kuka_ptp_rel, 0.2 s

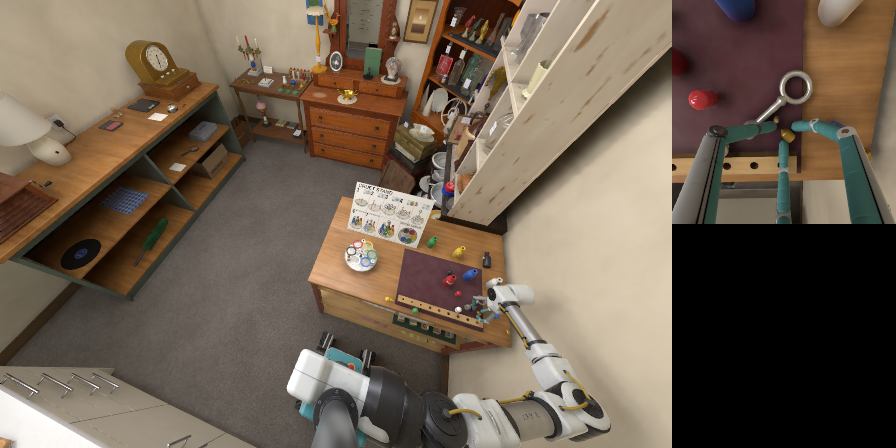R joints 59 67 -83 85 79 -67 137, 519 -535 821, 0 0 -100, -47 -88 0, 27, tips 0 -20 199, 17 10 199, -17 9 200. Torso joints 459. Base. Camera 44 14 1972, 51 21 -84, 37 -93 -1

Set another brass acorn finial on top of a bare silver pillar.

GRIP(19.5)
SET_index({index_x -2.1, index_y -1.6, index_z 0.5})
SET_middle({middle_x 3.6, middle_y -1.8, middle_z 0.0})
